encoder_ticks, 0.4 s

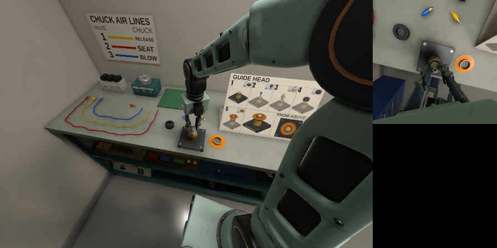R joints -27 12 13 113 -3 55 3, 355 260 106, 1 0 -100, 63 -78 0, 27. Torso joints 315. Base. Camera -7 161 567, 61 22 -76, 34 -94 0
1739,2184,2196,3330,2008,2679,2080,27,315,0,0,2048

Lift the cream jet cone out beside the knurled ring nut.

1740,2178,2196,3324,2011,2690,2079,13,315,0,0,2048
